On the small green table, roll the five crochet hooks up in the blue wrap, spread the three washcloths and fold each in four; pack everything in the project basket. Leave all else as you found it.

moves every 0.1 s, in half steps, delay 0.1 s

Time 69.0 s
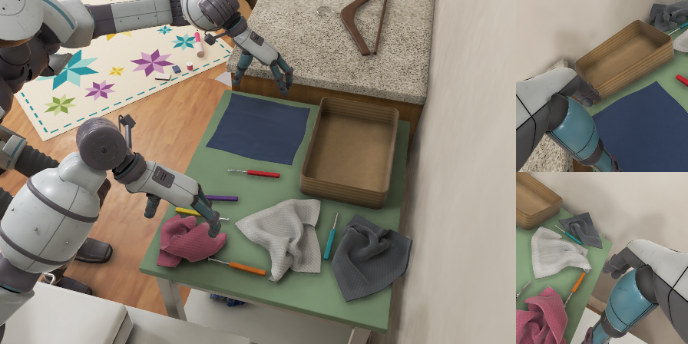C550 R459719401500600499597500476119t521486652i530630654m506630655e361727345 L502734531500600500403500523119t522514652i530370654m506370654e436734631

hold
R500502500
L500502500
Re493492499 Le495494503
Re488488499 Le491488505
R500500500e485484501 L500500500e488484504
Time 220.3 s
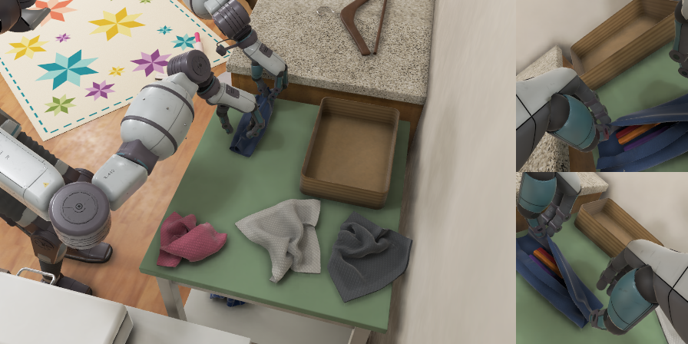C550 R487750500500600500600500496037t521529653i530587655m506586655e409711398 L508752542500600500404500527000t523449651i531431654m507436652e419692646

R508488494t500501500i500498500m500498500 L519496497
R511490494t500505499i500497499m500497499 L518500495
R511494494t499497501i500501501m500499501 L520502494
R511496494 L520502494
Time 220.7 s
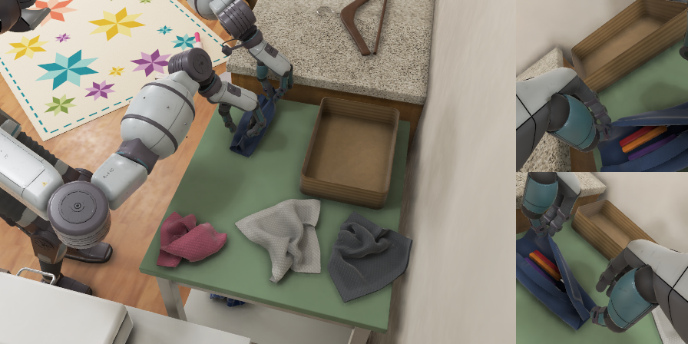C550 R488748498500600500600500496027t522535653i530582654m506583654e410710397 L512751541500600500404500527000t523449651i531431654m507436652e421693644

R510496493m500501500 L519502497
R510494493e500504500 L516504496
R509496495 L514504497
R505498497 L512502496
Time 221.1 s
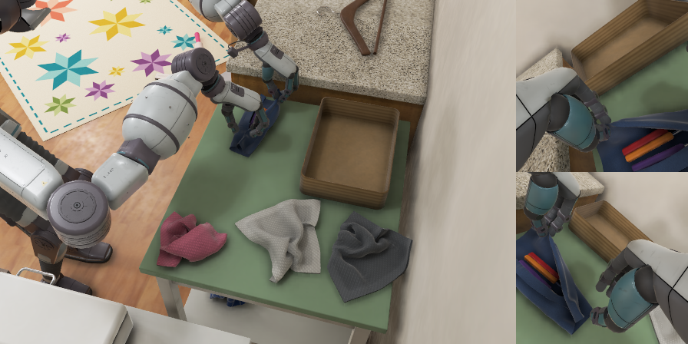C550 R490747497500600500600500496030t521533653i530583655m506583654e410709397 L516752540500600500404500527000t523449651i531431654m507436652e423694641

hold
R502500499
hold
R500500500
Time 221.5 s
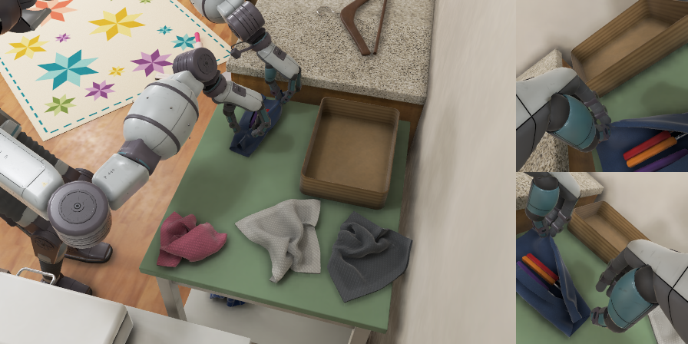C550 R491746496500600500600500496030t521533653i530583655m506584654e410709397 L517752539500600500404500527000t523449651i531431654m507436652e424694640

Rt500499500i500501499m500501500
R497502504501502497500t500495500i500504499m500504500
R498504508500502496500t500493500i500507500m500507500
R497508511500500496500t500494500
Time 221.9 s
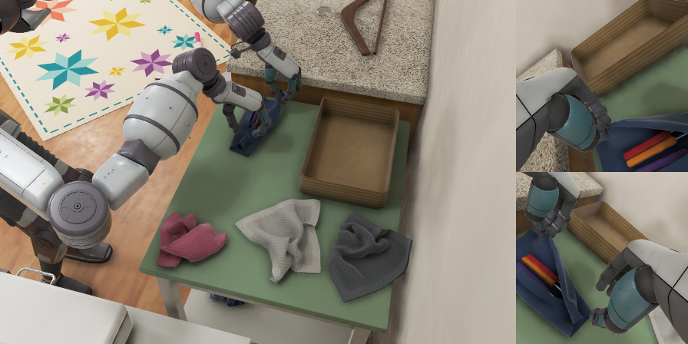C550 R491747497501600500600499495035t521531653i530586654m506586654e410710397 L517752539500600500404500527000t523449651i531431654m507436652e424694641

R497508511499500494500
R498508510499500494500
R498506510500500496500
R498504510500500496500
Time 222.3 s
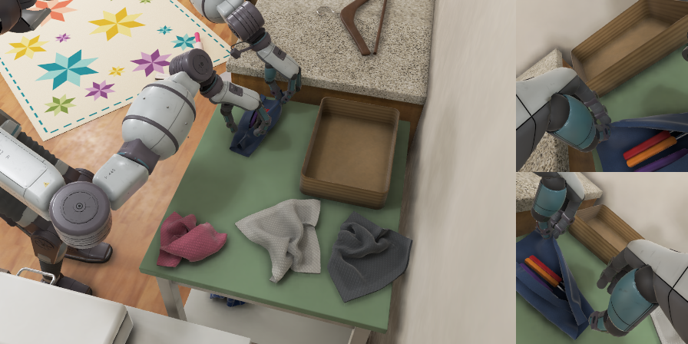C550 R491748499505600500600495495044t521526653i530590655m506591654e410711398 L517752540500600500404500527000t523449651i531431654m507436652e424694641

R496506509501500493500
R496506509501500493500
R496508509500500496500
R498506510500500496500
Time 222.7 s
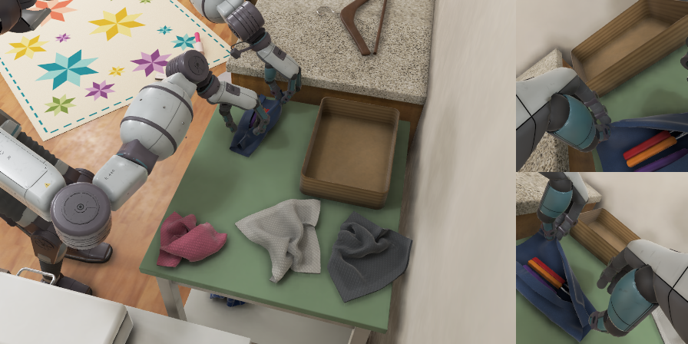C550 R490749501510600500599490495044t521526653i530590655m506591654e409713399 L517752540500600500404500527000t523449651i531431654m507436652e424694641

R498508510499502494500
R497508511499502494500
R497506511500500496500
R498506510500500496500
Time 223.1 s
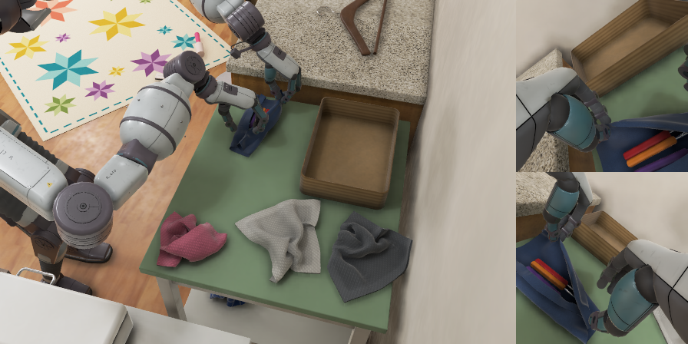C550 R490751503513599499599487494044t521526653i530590655m506591654e410714400 L517752540500600500404500527000t523449651i531431654m507436652e424694641

R498506508499500494500
R497506511499500494500
R497506511501500493500
R497508511
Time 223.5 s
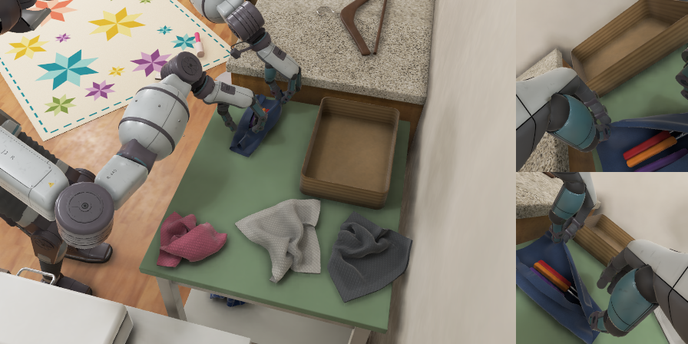C550 R489752505517598499598483494044t521526653i530590655m506591654e410715401 L517752540500600500404500527000t523449651i531431654m507436652e424694640

R498508508500500496500
R498506510499500494500
R497506511499500494500
R496508509501502493500
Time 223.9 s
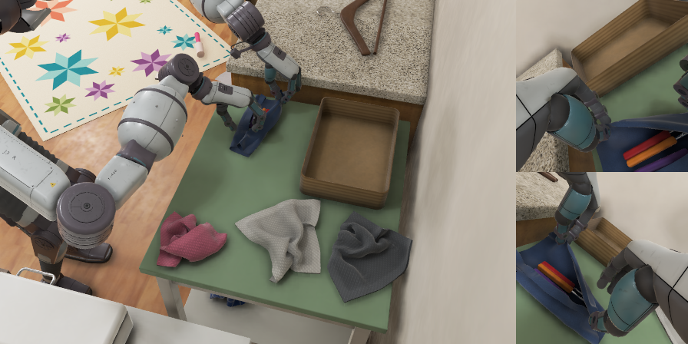C550 R489753507522598499597478494044t521526653i530590655m506591654e409717402 L517752539500600500404500527000t523449651i531431654m507436652e424694640

R498508508501502493500
R498510508499500494500
R499510507
R500510504
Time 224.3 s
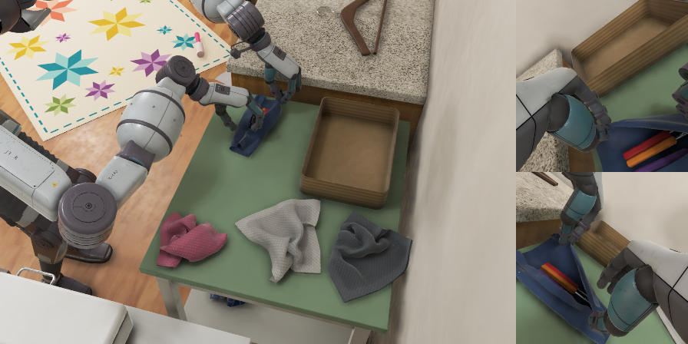C550 R489755509526597498596474494044t521526653i530590655m506591654e409719403 L517752540500600500404500527000t523449651i531431654m507436652e424694641

R502510504e501498502
R501512502e503494501
R501512502e502494499
R501512502e502496499
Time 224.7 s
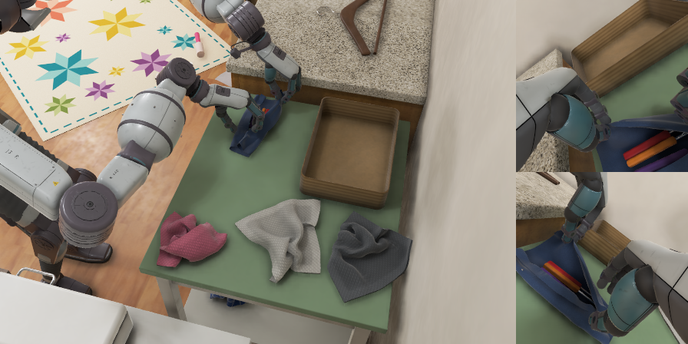C550 R489758510526597498596474494044t521526653i530590655m506591654e409718404 L517752540500600500404500527000t523449651i531431654m507436652e424694640

R503510501e502494499
R503512501e504492498
R504510500
R507506501
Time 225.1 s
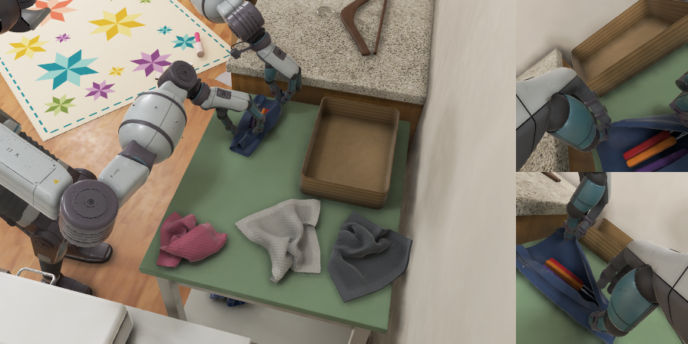C550 R489760510526597498596474494044t521526653i530590655m506591654e410717404 L517752540500600500404500527000t523449651i531431654m507436652e424694640

R509504500
R511504499
R511504499
R512502501
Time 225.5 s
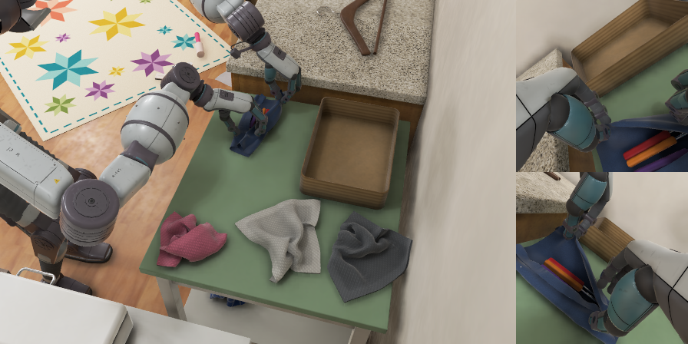C550 R491761510526597498596474494044t521526653i530590655m506591654e410717404 L517752540500600500404500527000t523449651i531431654m507436652e424694640

R512500501
R512500501
R513500500
R512500498
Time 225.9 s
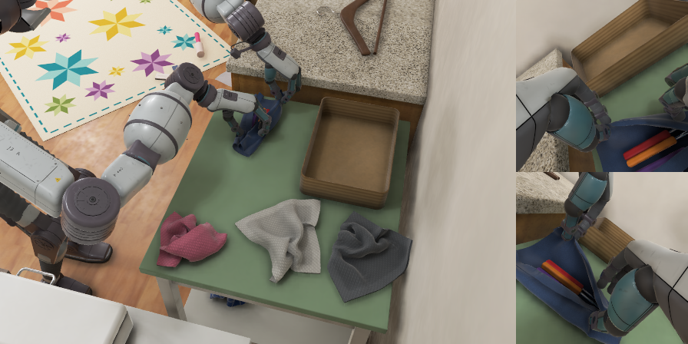C550 R494761510526597498596474494044t521526653i530590655m506591654e411717405 L517752540500600500404500527000t523449651i531431654m507436652e424694640

R512498498
hold
R503500501
hold
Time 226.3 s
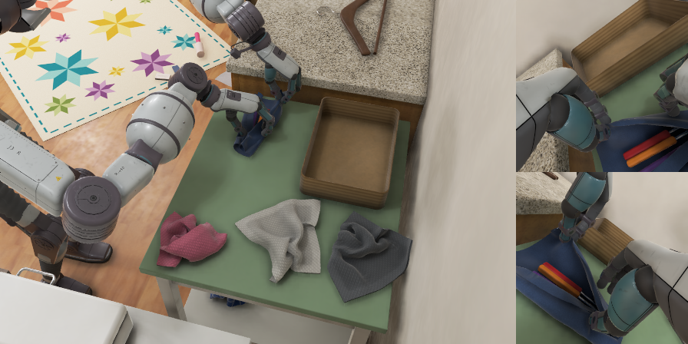C550 R496761510526597498596474494044t521526653i530590655m506591654e411716405 L517752540500600500404500527000t523449651i531431654m507436652e424694640

hold
R502498499t500503500i500499500
R502496499t500504500i500496500m500496500
R502496499t501505499i500497499m500499500
R502496499t501510498i500494498m500498499
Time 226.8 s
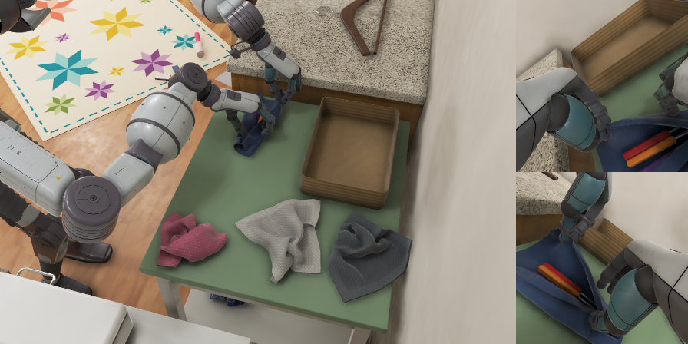C550 R496761510526597498596474494042t521527653i530589655m506591654e411716405 L517752540500600500404500527000t523449651i531431654m507436652e424694640

Rt500502500i500497500m500498500
R503498501t500501501i500498501m500496501
R504500500t499500501i500499501
R504498500t500503500i500496500m500495500
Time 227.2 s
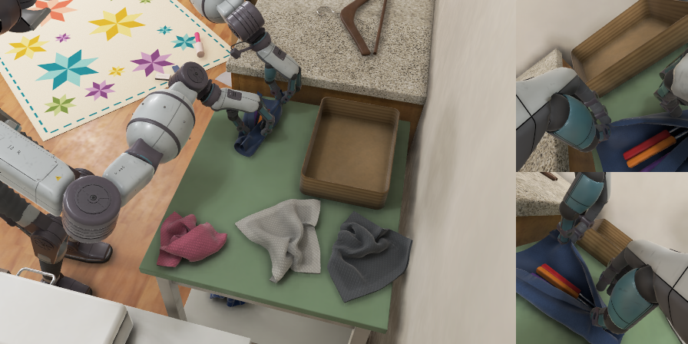C550 R496760509526597498596474494032t522533653i530584654m506587654e412716405 L517752540500600500404500527000t523449651i531431654m507436652e424694640

R504500498t500504500i500495500m500494500
R504500498t500504500i500495500m500494500
R505500497t500504500i500495500m500495500
Rt500504500i500495500m500494500
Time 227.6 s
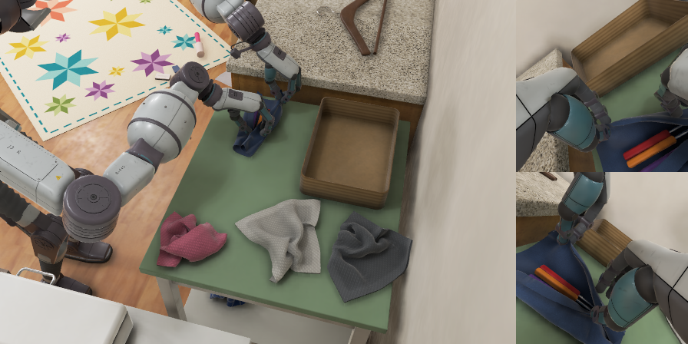C550 R497760509526597498596474494023t522537653i530579655m506580655e412715406 L517752540500600500404500527000t523449651i531431654m507436652e424694640

R504500500t500504500i500495500m500494500
R504500500t500504500i500495500m500494500
R504500500t500504500i500495500m500494500
R504500498t500504500i500495500m500494500
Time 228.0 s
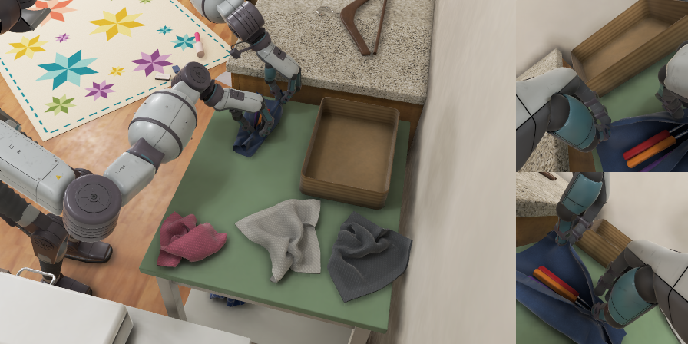C550 R498760509526597498596474494013t522541653i530574655m506574655e412715406 L517752540500600500404500527000t523449651i531431654m507436652e424694640

R504500498t500504500i500494500m500494500
R504500498t499504500i500494500m500494500
Rt499505500i500494500m500494500
Rt500505500i500494499m500495499
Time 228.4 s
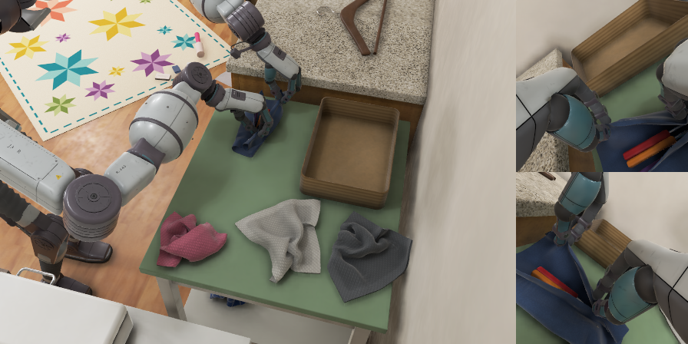C550 R499760509526597498596474494000t522546653i530566655m506565655e412715406 L517752540500600500404500527000t523449651i531431654m507436652e424694640

Rt500506500
Rt500504499
Rt501513496i499489496m500496498
Rt503521492i499483494m501493497
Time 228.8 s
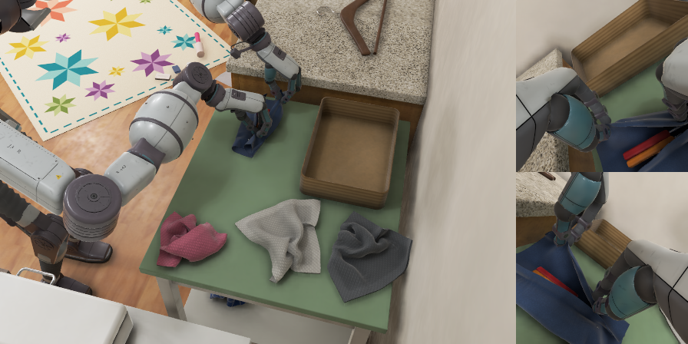C550 R499760509526597498596474494000t521547654i530565656m506561655e412715406 L517752540500600500404500527000t523449651i531431654m507436652e424694640

Rt503527490i498480492m501491496
hold
hold
R502498499t505527490
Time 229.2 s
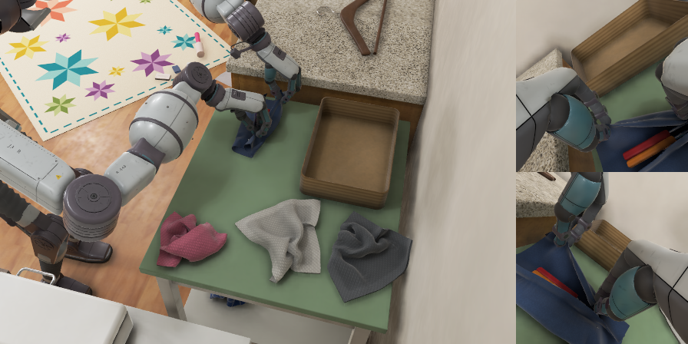C550 R499760509526596499596474494000t519547654i525563655m505560655e412715406 L517752539500600500404500527000t523449651i531431654m507436652e424694640

R504496498
R505492497t505528489
R505492497500498500500
R505490497
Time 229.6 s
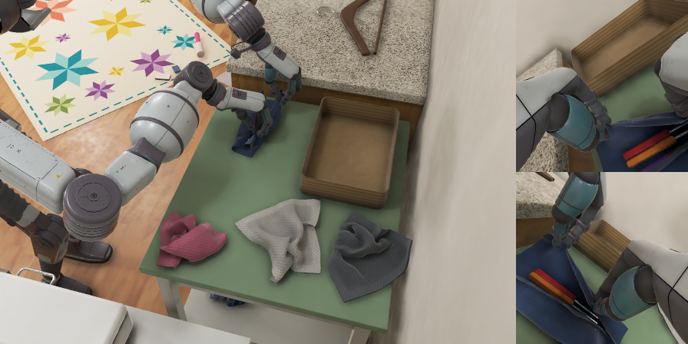C550 R500759508526597499596474494000t519547654i526563655m505561655e412714406 L517752540500600500404500527000t523449651i531431654m507436652e424694640

R504490495
R504492498
R504492498
hold
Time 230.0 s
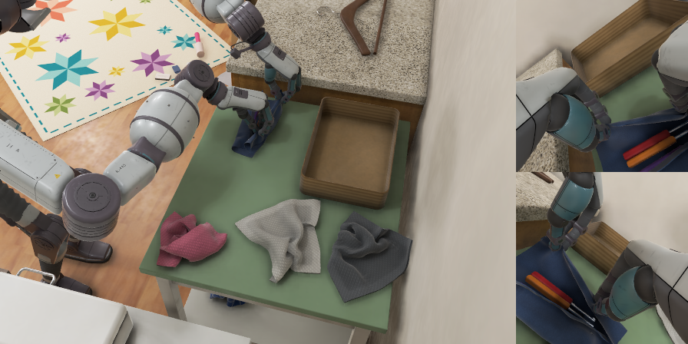C550 R501757508526597499596474495000t519547654i526563655m505561655e412713405 L517752540500600500404500527000t523449651i531431654m507436652e424694640

hold
hold
hold
hold
hold
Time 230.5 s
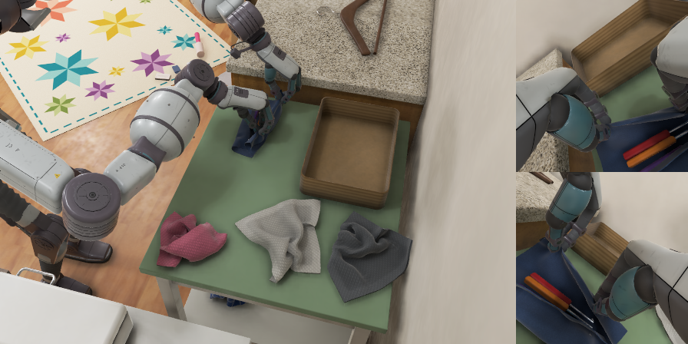C550 R501756508526597499596474495000t519547654i526563655m505560655e413713405 L517752540500600500404500527000t523449651i531431654m507436652e424694640

hold
hold
hold
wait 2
R504498498 L502500499500500496500
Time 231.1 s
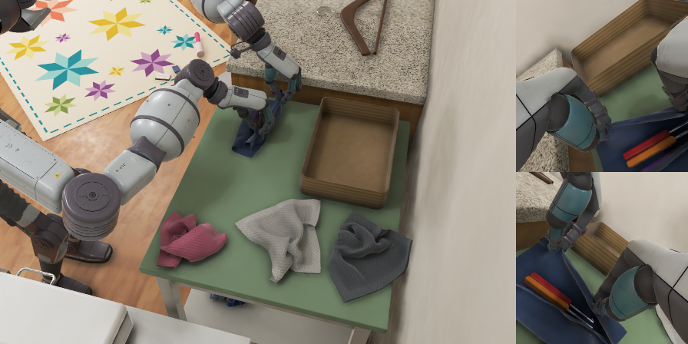C550 R501756508526597499596474495000t519547654i526563655m505560655e413713405 L517752540500600500404500527000t523449651i531431654m507436652e424694640

R505498497 L502500499498500492500
R509496495 L504502500495500487500e490502510
R511496494 L504502500495500482500
R512494493 L504502498494498480500
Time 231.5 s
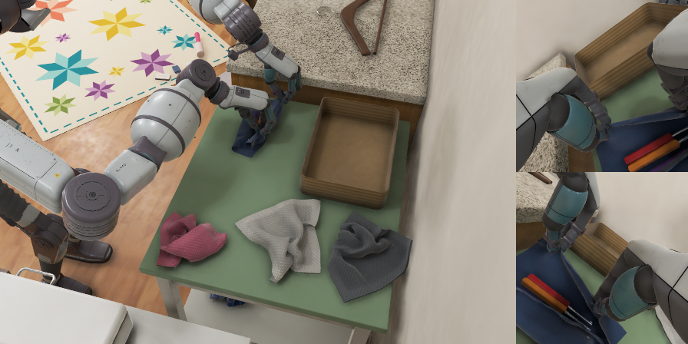C550 R503756507526597499596474495000t519547654i526563655m505560655e413712405 L518752539507600498404507527000t523449651i531431654m507436652e422694642

R512496493 L504504498494498480500
R512496493 L506504499495500482500
R512498493 L507504501495500482500
R512498493 L508504498496500488500
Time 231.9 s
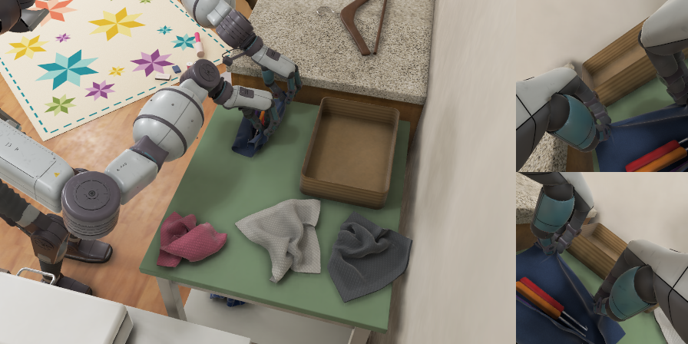C550 R505755506526597499596474495000t519547654i526563655m505560655e413711405 L520753539521598495406521526000t523449651i531431654m507436652e419697644

R512498493 L507506496499500494500
R514500492500502500500 L510504497
R515502494 L508506498
R514504497 L508506498
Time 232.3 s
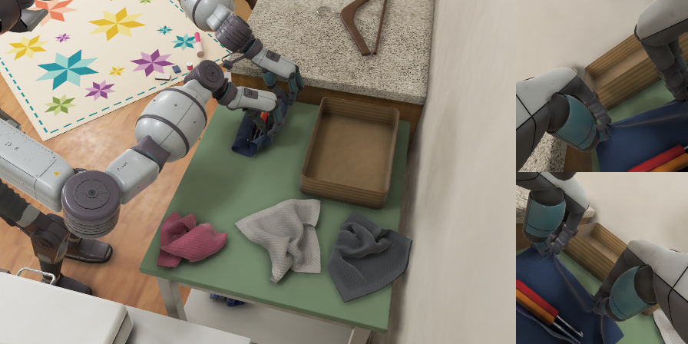C550 R508755504526597499596474494000t519547654i526563655m505560655e413710405 L522754538525597494407526526000t523449651i531431654m507436652e419699644

R513504495 L508506498
R513504495 L508504498
R512504496 L509504500
R510504497 L506504499e504496498
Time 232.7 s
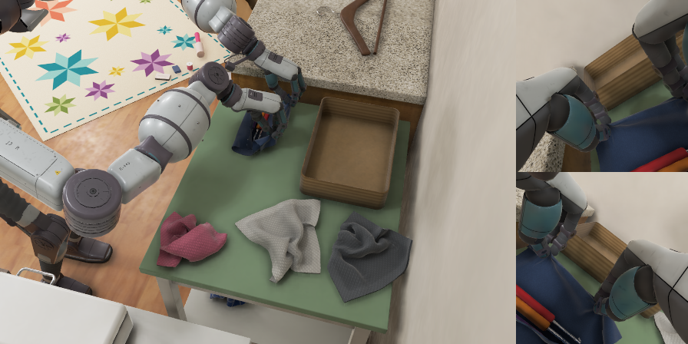C550 R511756503526597498596474494000t519547654i526563655m505560655e414710405 L524755538525597494407526526000t523449651i531431654m507436652e419699643

R507502496 L504504500e504496498
Le502498499
R502500499
hold
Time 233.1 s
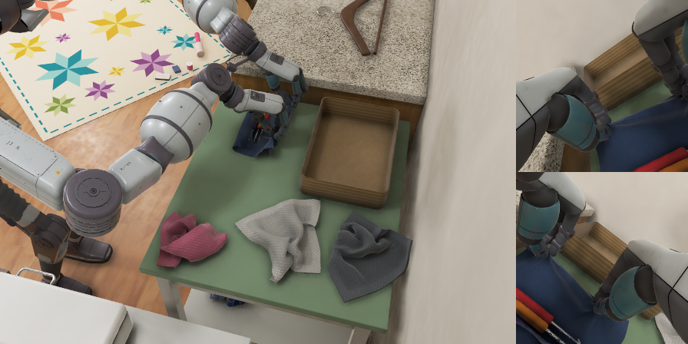C550 R512756503526597499596474494000t519547654i526563655m505560655e414710405 L524756538525597494407526526000t523449651i531431654m507436652e420699643

hold
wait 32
R502502499 L502502499
R505504497 L505504497
R509508495 L510508497
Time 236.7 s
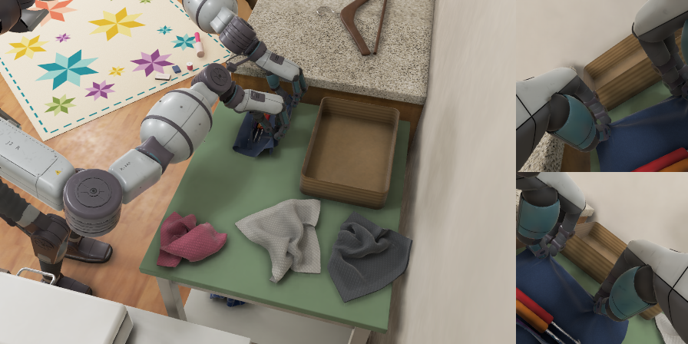C550 R512756503526597499596474494000t519547654i526563655m505560655e414710406 L525756538525597494407526526000t523449651i531431654m507436652e420699643

R509510495 L510510497
R504512498500498500500 L503512501497500499500
R496512500 L495510503
R489510501 L488508504
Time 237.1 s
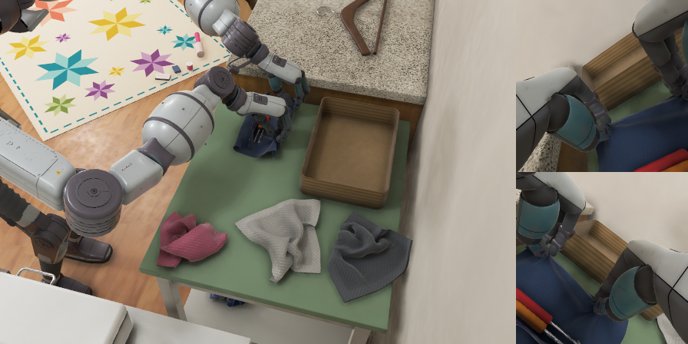C550 R514758502526597499596474494000t519547654i526563655m505560655e414711406 L526758537525597493407526526000t523449651i531431654m507436652e421700642

R488508502 L488508502
R488510502 L488510502
R488510502 L488510504
R488512504 L490510503
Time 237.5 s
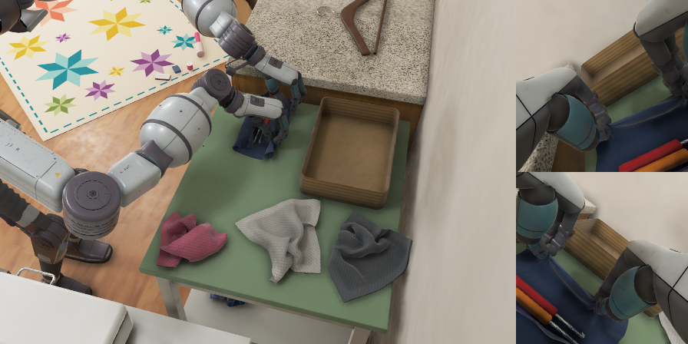C550 R511760503526597499596474495000t519547654i526563655m505560655e413712405 L524759538525596492407526525000t523449651i531431654m507436652e419701643

R492512502 L492512502
R498516501 L498516501
R502514499 L503516501
R508512498 L508512498
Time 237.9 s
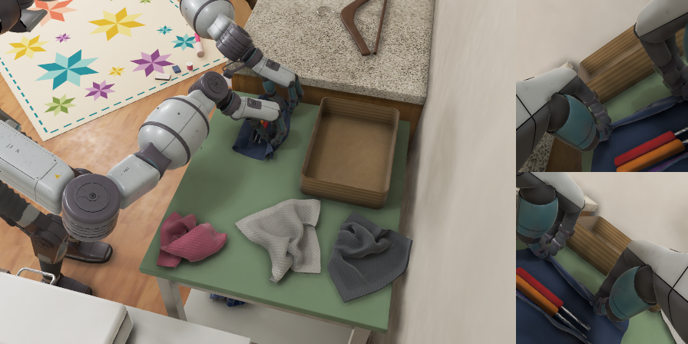C550 R510763503526597499596474495000t519547654i526563655m505560655e412714405 L522762538525596492407526525000t523449651i531431654m507436652e418702644

R512508496 L512508498
R514506497 L514504497
R514504497 L514502497
R512500496 L512500496
